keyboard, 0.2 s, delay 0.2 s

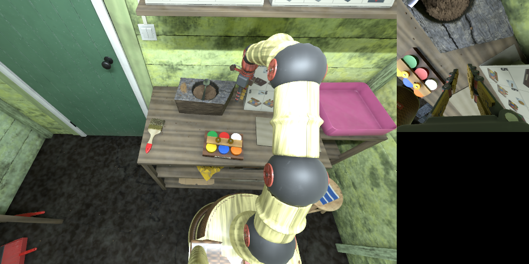R 233 742 660, -1 100 1, 60 0 80, 24. Base. Head 2 60. Camera 1720, 0 87 50, 100 0 0

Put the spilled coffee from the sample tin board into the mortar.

> d48 f17 s19 e3
